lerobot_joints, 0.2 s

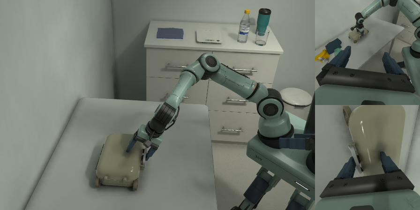R joints 50 38 61 87 95 -62 -15, 471 -393 838, 33 -32 -89, 63 -63 46, 73. L joints -17 -14 -14 109 42 69 62, 275 92 1117, 17 -88 -45, -94 0 -35, 94. Torso joints 243. Camera 1050 376 1730, -54 -62 -57, -76 65 2
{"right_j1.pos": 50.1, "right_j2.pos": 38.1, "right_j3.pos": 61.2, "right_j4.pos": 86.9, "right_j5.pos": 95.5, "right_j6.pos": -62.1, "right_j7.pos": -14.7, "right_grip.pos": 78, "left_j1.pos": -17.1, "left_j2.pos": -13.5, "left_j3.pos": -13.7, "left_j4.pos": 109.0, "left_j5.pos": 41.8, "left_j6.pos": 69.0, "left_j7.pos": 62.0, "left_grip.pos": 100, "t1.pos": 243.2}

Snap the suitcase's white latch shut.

{"right_j1.pos": 49.4, "right_j2.pos": 40.5, "right_j3.pos": 61.2, "right_j4.pos": 82.9, "right_j5.pos": 98.4, "right_j6.pos": -64.0, "right_j7.pos": -19.1, "right_grip.pos": 64, "left_j1.pos": -17.2, "left_j2.pos": -13.3, "left_j3.pos": -13.6, "left_j4.pos": 108.7, "left_j5.pos": 41.8, "left_j6.pos": 68.9, "left_j7.pos": 62.2, "left_grip.pos": 100, "t1.pos": 243.0}
